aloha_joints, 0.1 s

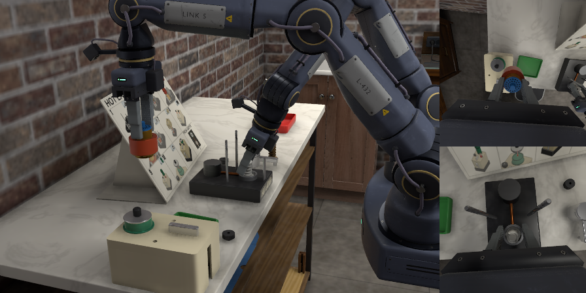R joints -34 39 -2 107 -56 35 76, 481 -5 71, 42 0 -91, 0 -100 0, 39. L joints -11 40 -34 42 2 97 -15, 577 334 271, 0 0 -100, 0 -100 0, 35. Torso joints 512. Base. Camera 132 1123 555, 32 -88 -34, -94 -34 -3
[-0.184, 0.702, -0.587, 0.740, 0.031, 1.689, -0.264, 0.32, -0.601, 0.688, -0.038, 1.873, -0.979, 0.605, 1.327, 0.36, 0.512, 0.000, 0.000, 0.000]

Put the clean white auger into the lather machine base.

[-0.250, 0.668, -0.592, 0.822, 0.013, 1.656, -0.220, 0.00, -0.596, 0.659, -0.019, 1.865, -0.949, 0.639, 1.291, 0.36, 0.512, 0.000, 0.000, 0.001]
